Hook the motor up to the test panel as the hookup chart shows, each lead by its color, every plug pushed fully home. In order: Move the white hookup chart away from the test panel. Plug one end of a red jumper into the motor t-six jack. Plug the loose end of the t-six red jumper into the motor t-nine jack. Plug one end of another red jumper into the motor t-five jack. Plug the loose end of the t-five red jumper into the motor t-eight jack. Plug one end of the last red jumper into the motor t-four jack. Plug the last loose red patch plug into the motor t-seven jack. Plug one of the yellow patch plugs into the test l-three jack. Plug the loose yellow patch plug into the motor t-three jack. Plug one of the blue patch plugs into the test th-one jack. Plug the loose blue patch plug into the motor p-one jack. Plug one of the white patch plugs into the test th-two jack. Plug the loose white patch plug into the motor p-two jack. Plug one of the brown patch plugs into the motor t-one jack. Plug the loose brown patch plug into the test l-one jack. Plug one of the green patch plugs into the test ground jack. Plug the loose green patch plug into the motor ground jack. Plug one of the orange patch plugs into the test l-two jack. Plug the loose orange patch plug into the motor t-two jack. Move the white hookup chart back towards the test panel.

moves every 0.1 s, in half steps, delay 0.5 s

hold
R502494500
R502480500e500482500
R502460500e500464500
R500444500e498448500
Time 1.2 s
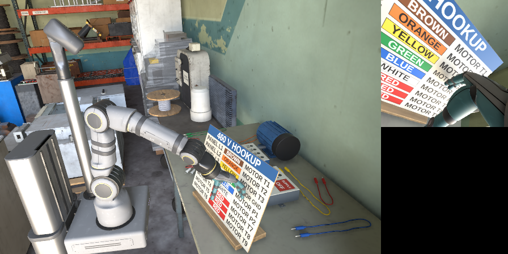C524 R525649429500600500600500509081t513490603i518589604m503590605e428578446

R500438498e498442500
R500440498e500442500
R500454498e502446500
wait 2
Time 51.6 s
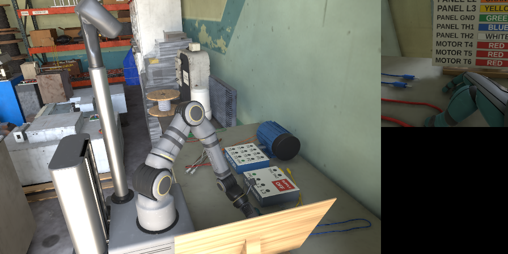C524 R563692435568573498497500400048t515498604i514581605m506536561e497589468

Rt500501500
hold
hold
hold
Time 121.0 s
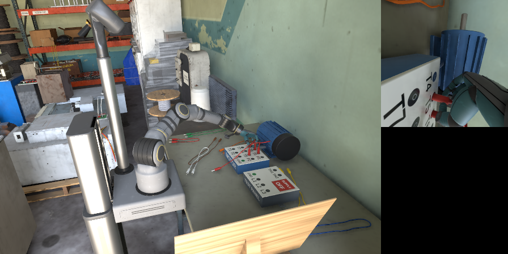C524 R580676559533567433591494540010t511523590i515554592m506537554e482614536

R458370492533476518500
R446356469544466528500
R437356449552460537500
R420372430555454545500
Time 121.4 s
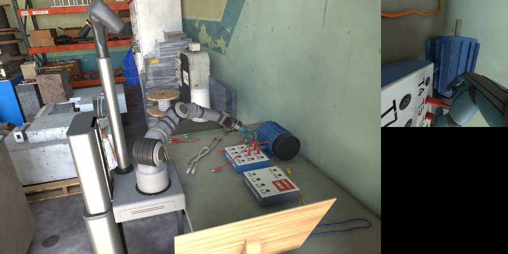C524 R577670564533567434591495541019t513517591i514561592m506536561e481610535

R407396417557452549500
R390430404555452551500
R382462398551452553500
R386506402547452555500
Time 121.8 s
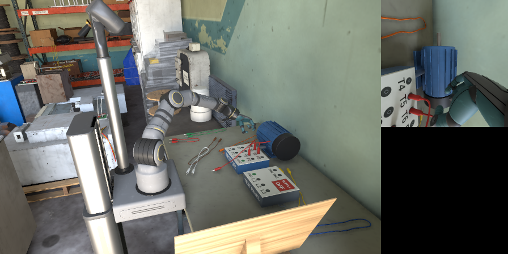C524 R571652563534580451586496551018t514518590i514561592m506536562e474586523

R399548414545452558500
R422594432544452562500
R441626445542454564500
R455650456538456566500e630552541
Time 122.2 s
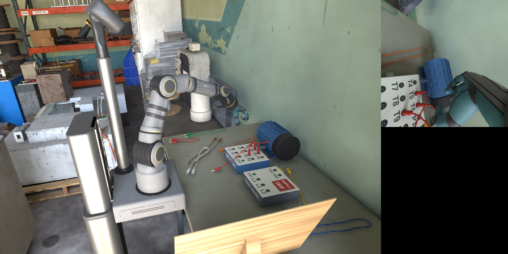C524 R557638552518597483572499569018t514518590i514561592m506536562e470568493

R466662462534458566500
R470660468527462559500
R476648471521470549500
R481626479514478535500
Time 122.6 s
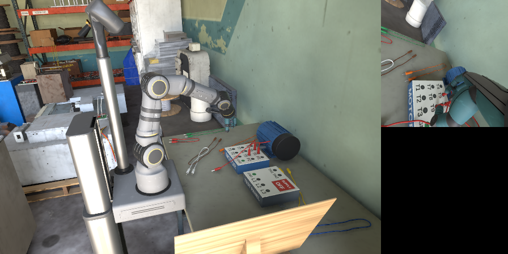C524 R540646540490599505553501585018t514518590i514561592m506536562e471567486

R487602487507488522500
R494574492
R498550496
R500528498
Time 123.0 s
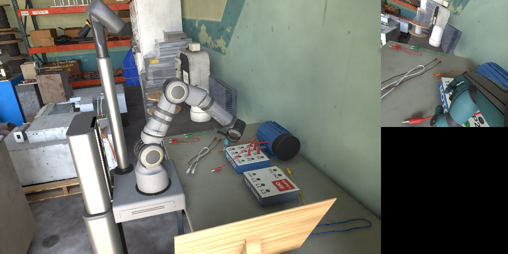C524 R534669535457589514533501595018t514518590i514561592m506536562e493579492

R500514498500500500500
hold
hold
hold
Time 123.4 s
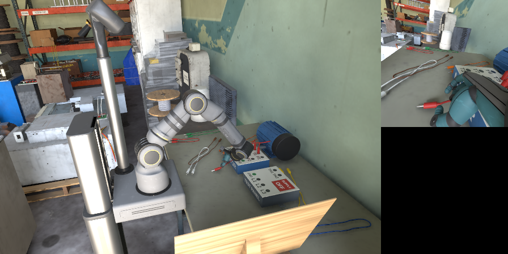C524 R531684533445582514525500597018t514518590i514561592m506536562e503588494

hold
R500498500
hold
R500496500
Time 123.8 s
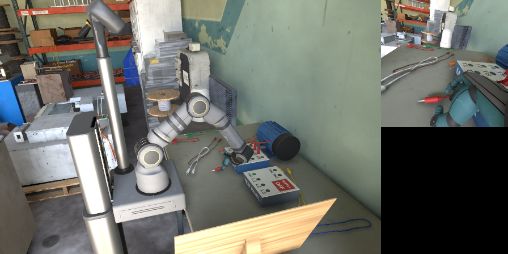C524 R531687532445582514525500597018t514518590i514561592m506536562e504590494

hold
R500498500
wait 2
R498500502500490496500
R498502506497480490500
